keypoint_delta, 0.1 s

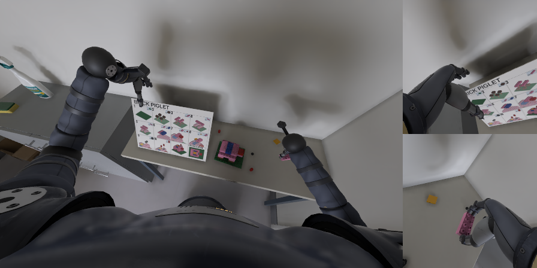R 438 631 259, 0 100 0, 99 0 17, 58, tips 15 10 124, 24 83 125, 7 83 126, -10 41 57, -22 41 51. L -237 396 440, 0 100 0, -9 0 -100, 96, tips 15 12 123, 21 -106 124, 4 -106 125, -13 -107 122, -28 -104 102. Base. Camera 1507, 0 85 52, 100 0 0

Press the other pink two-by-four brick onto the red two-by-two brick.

R437494513518500486480501513t501518498i499491499m499490498r499500500l500500500 L500500500 B500500500
